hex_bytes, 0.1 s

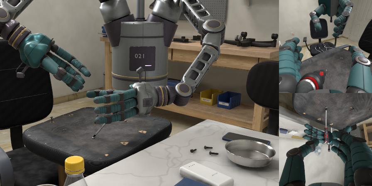R -228 266 1224, 78 63 7, -10 2 100, 53, tips 0 -42 232, 37 39 235, 0 39 234, -37 39 234. L -158 348 1233, -96 3 -27, -27 0 96, 202, tips 0 119 232, 37 -116 235, 0 -116 235, -37 -117 234. Camera 461, 0 25 97, 100 -1 0

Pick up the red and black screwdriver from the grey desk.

7FC8088738058097F8C6F80080080080080080080080F8008008108008008008018008008000008008008008007FD7F1800800800800800800
